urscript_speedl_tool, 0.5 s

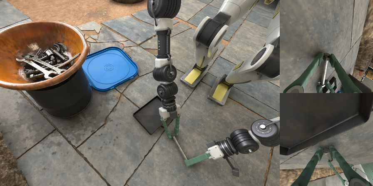R 232 723 226, 24 77 -60, 94 -2 35, 24. L 297 718 90, -65 73 -22, -69 -68 -23, 22. Camera 747, 7 83 55, 100 -8 0

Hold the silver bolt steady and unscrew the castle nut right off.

speedl(in_tool([0.000, 0.000, 0.000, 0.00, 0.00, 0.00]), a=5) # right
rq_move(254) # right
speedl(in_tool([0.000, 0.000, 0.000, 0.00, 0.00, 0.00]), a=5) # left
rq_move(255) # left
